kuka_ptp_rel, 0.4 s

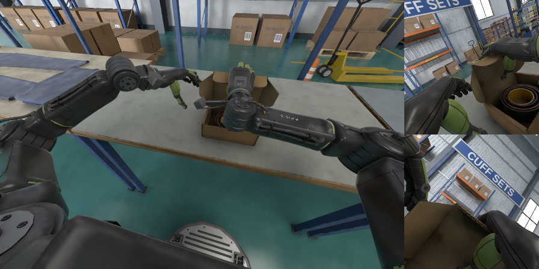R joints 83 17 -83 109 -3 -89 82, 580 22 162, 78 1 -62, 62 4 78, 89, tips 15 -4 124, 21 103 125, 4 96 125, -12 96 122, -27 101 104. L joints 67 62 -50 118 72 -49 34, 514 164 141, 28 -42 -86, -83 34 -44, 84, tips 15 3 124, 21 -96 125, 4 -96 125, -12 -97 121, -27 -93 108. Torso joints 225. Base. Head 14 48. Camera 98 22 412, 65 16 -74, 24 -97 0

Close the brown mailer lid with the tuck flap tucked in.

R: PTP_REL {A1 5.75, A2 9.18, A3 10.37, A4 8.78, A5 22.89, A6 1.50, A7 -11.39}
R: GRIP(81.2)
R: SET_thumb({thumb_x -0.1, thumb_y 9.9, thumb_z 1.7})
R: SET_index({index_x -0.7, index_y -6.0, index_z 2.3})
R: SET_middle({middle_x 0.1, middle_y -1.8, middle_z 0.1})
R: SET_ring({ring_x 0.1, ring_y -0.7, ring_z 0.1})
R: SET_little({little_x -0.1, little_y -5.0, little_z 3.2})
L: PTP_REL {A1 1.29, A2 -1.97, A3 -0.13, A4 -2.17, A5 0.28, A6 -1.09, A7 -0.83}
L: GRIP(66.3)
L: SET_thumb({thumb_x 0.1, thumb_y -5.7, thumb_z 0.1})
L: SET_index({index_x -0.1, index_y 5.5, index_z 0.0})
L: SET_middle({middle_x 0.0, middle_y 5.0, middle_z 0.0})
L: SET_ring({ring_x 0.0, ring_y 6.8, ring_z 0.0})
L: SET_little({little_x 0.1, little_y 3.1, little_z 0.6})
